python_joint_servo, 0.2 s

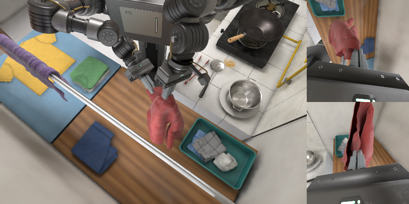R joints 121 8 -99 115 -36 -36 -53, 521 145 1077, 62 71 -33, 78 -54 31, 2. L joints 148 18 -123 72 -76 45 12, 588 207 1200, 35 -14 -93, 69 -63 36, 2. Torso joints 576. Base. Camera 841 224 1751, -37 -9 -93, -22 98 -1
right.servo_j([2.117, 0.140, -1.731, 2.015, -0.634, -0.631, -0.919])
right.gripper.move(0.002)
left.servo_j([2.589, 0.311, -2.141, 1.264, -1.320, 0.784, 0.216])
left.gripper.move(0.002)
torso.move(0.576)
base.move(0.000, 0.000, 0.000)

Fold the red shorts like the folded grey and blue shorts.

right.servo_j([2.164, 0.120, -1.715, 2.012, -0.730, -0.593, -0.755])
right.gripper.move(0.000)
left.servo_j([2.585, 0.327, -2.129, 1.292, -1.315, 0.767, 0.233])
left.gripper.move(0.000)
